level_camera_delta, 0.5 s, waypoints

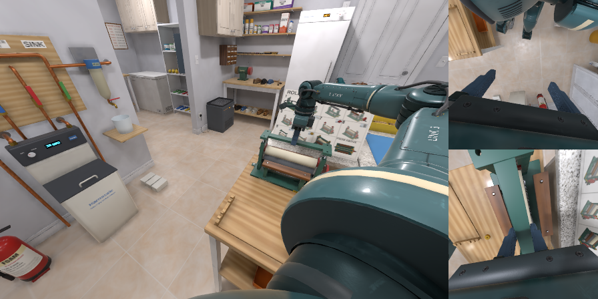R 305 334 557, 0 100 0, 50 0 87, 30. L -241 94 15, 0 100 0, -78 0 -62, 110. Base. Head -39 34. Camera 542, 0 57 82, 100 0 0

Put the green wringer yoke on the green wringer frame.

R501512499500500500492 L500500499 B500500500
